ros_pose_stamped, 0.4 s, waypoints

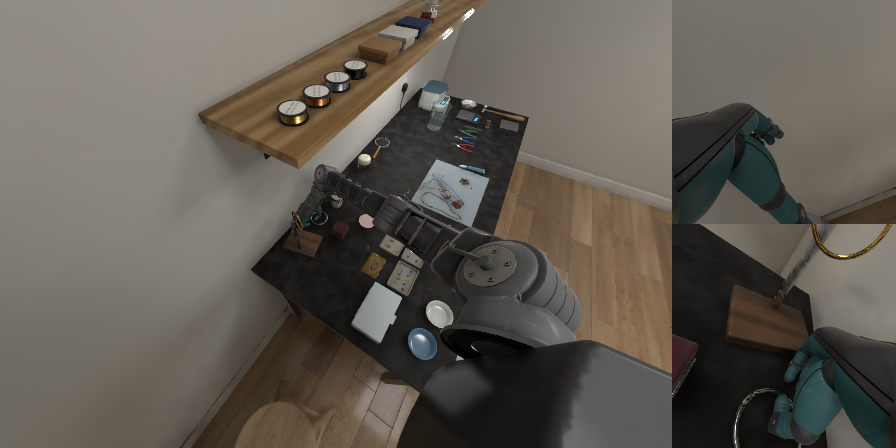R 536 -501 -1, 1 -1 -100, 35 94 0, 10, tips 17 29 106, 18 65 107, 6 43 74, -10 41 66. L 554 319 265, 1 0 -100, -100 0 -1, 96, tips 15 12 123, 21 -106 124, 4 -106 125, -13 -107 122. Base. Head -63 55. Camera 193 -64 773, 26 -51 -82, -89 -46 0
right_pose: {position: {x: 0.5362, y: -0.5008, z: -0.0011}, orientation: {x: 0.178, y: 0.984, z: -0.002, w: 0.007}}
right_gripper: {position: 0.0096}
right_thumb: {thumb_x: 0.0175, thumb_y: 0.0294, thumb_z: 0.1063}
right_index: {index_x: 0.0179, index_y: 0.0648, index_z: 0.1074}
right_middle: {middle_x: 0.0064, middle_y: 0.0432, middle_z: 0.0743}
right_ring: {ring_x: -0.0099, ring_y: 0.0406, ring_z: 0.0659}
left_pose: {position: {x: 0.5540, y: 0.3187, z: 0.2653}, orientation: {x: -0.707, y: 0.707, z: 0.000, w: 0.004}}
left_gripper: {position: 0.0960}
left_thumb: {thumb_x: 0.0150, thumb_y: 0.0120, thumb_z: 0.1231}
left_index: {index_x: 0.0211, index_y: -0.1056, index_z: 0.1242}
left_middle: {middle_x: 0.0040, middle_y: -0.1062, middle_z: 0.1253}
left_ring: {ring_x: -0.0126, ring_y: -0.1069, ring_z: 0.1215}
base: {forward: 0.0000, left: 0.0000, turn_left: 0.000}
head: {pan: -1.091, tilt: 0.962}

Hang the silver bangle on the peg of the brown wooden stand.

right_pose: {position: {x: 0.5361, y: -0.5008, z: -0.0072}, orientation: {x: 0.178, y: 0.984, z: -0.002, w: 0.007}}
right_gripper: {position: 0.0095}
right_thumb: {thumb_x: 0.0178, thumb_y: 0.0290, thumb_z: 0.1067}
right_index: {index_x: 0.0176, index_y: 0.0653, index_z: 0.1078}
right_middle: {middle_x: 0.0064, middle_y: 0.0432, middle_z: 0.0739}
right_ring: {ring_x: -0.0099, ring_y: 0.0406, ring_z: 0.0660}
left_pose: {position: {x: 0.5539, y: 0.3187, z: 0.2652}, orientation: {x: -0.707, y: 0.707, z: 0.000, w: 0.003}}
base: {forward: -0.0001, left: 0.0000, turn_left: 0.000}
